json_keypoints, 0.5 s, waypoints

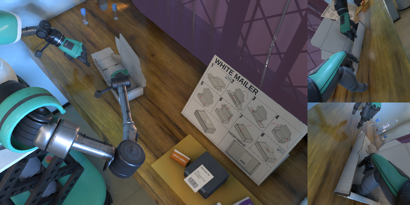R 475 -94 17, 23 -7 -97, 36 93 2, 38, tips 11 10 123, 15 83 125, 6 44 72, -10 41 64, -21 40 58. L 424 136 44, 23 1 -97, -36 93 -8, 49, tips 15 -3 124, 15 -90 125, 6 -43 74, -10 -40 66, -22 -39 60. Base. Camera -26 -786 1185, 39 39 -84, 70 -71 0
{"right": {"points": [446.9, -85.7, 133.3, 464.1, -120.6, 16.2, 485.2, -66.8, 17.5], "thumb": [11.4, 10.5, 123.4], "index": [14.8, 82.9, 125.5], "middle": [6.1, 43.6, 72.0], "ring": [-9.9, 40.9, 63.6], "little": [-21.2, 39.8, 57.6]}, "left": {"points": [395.9, 135.3, 160.5, 411.8, 168.2, 41.1, 436.4, 104.4, 46.5], "thumb": [15.3, -3.3, 124.4], "index": [15.2, -90.2, 125.3], "middle": [6.4, -43.5, 74.3], "ring": [-9.7, -40.3, 66.1], "little": [-21.5, -38.7, 59.8]}, "base": [0.0, 0.0, 0.000]}

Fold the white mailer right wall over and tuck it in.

{"right": {"points": [447.9, -88.9, 121.9, 463.5, -124.6, 4.3, 485.9, -67.2, 6.0], "thumb": [14.7, 8.4, 124.1], "index": [14.9, 85.9, 125.6], "middle": [6.1, 43.6, 71.8], "ring": [-9.9, 39.9, 64.5], "little": [-20.6, 40.0, 57.3]}, "left": {"points": [432.9, 138.7, 135.5, 455.6, 171.1, 17.1, 478.5, 106.8, 23.8], "thumb": [14.8, -3.2, 124.5], "index": [15.1, -90.7, 125.5], "middle": [6.4, -43.8, 74.1], "ring": [-10.1, -40.4, 65.8], "little": [-21.3, -39.2, 59.8]}}
